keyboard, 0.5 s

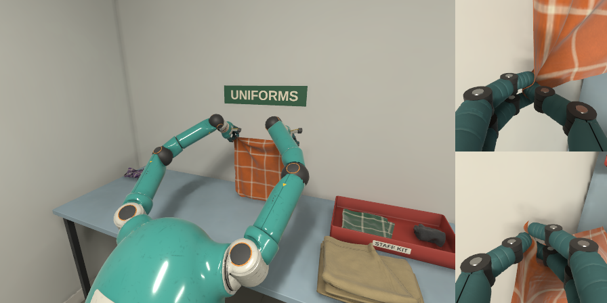R 327 359 1198, 58 53 62, -2 77 -64, 0, tips 0 -7 147, 12 5 147, -12 3 148. L 33 362 1348, 39 52 75, -24 85 -46, 0, tips 0 0 145, 12 -4 147, -12 -2 147. Base. Camera 735, -1 32 95, 100 3 0

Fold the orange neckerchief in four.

R> a23 f50 s33 i2 q1 j10 L> a24 f49 s33 k4 j2
